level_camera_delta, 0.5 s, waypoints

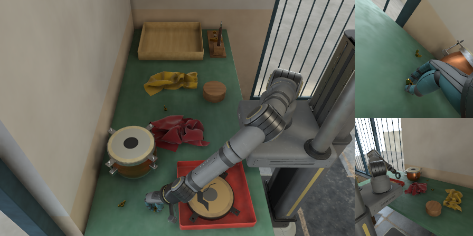R -87 932 426, 0 100 0, -94 0 35, 9, tips 13 26 105, 18 47 105, 4 47 106. Base. Camera 945, 0 73 69, 100 0 0

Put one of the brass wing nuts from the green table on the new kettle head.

R501478502500495500491t501509497i500495498m500499499 B500500500
